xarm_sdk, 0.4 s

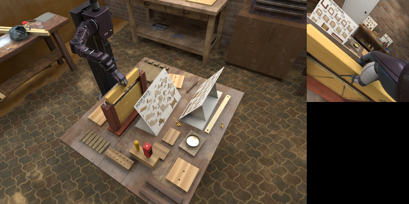R 618 -410 332, -1 1 -100, 100 -1 -1, 19, tips 13 24 104, 20 55 105, 6 56 105, -8 34 48, -17 31 47. Base. Camera 1359 -1022 1232, -41 50 -77, 83 55 -8
arm.set_servo_cartesian([618.4, -410.0, 332.0, -179.5, -0.6, 89.3])
arm.set_gripper_position(202)
arm.move_thumb(12.6, 23.8, 104.0)
arm.move_index(20.3, 55.4, 105.4)
arm.move_middle(5.6, 55.7, 104.8)
arm.move_ring(-7.9, 34.2, 48.4)
arm.move_little(-16.8, 30.8, 47.4)
base.move(0.0, 0.0, 0.0)

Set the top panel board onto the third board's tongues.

arm.set_servo_cartesian([618.1, -408.4, 322.2, -180.0, -0.7, 88.8])
arm.set_gripper_position(45)
arm.move_thumb(15.8, 50.1, 92.9)
arm.move_index(18.0, 40.2, 100.2)
arm.move_middle(4.4, 43.1, 99.3)
arm.move_ring(-7.9, 33.4, 48.7)
arm.move_little(-16.3, 30.9, 47.4)
base.move(0.1, 0.1, 0.0)
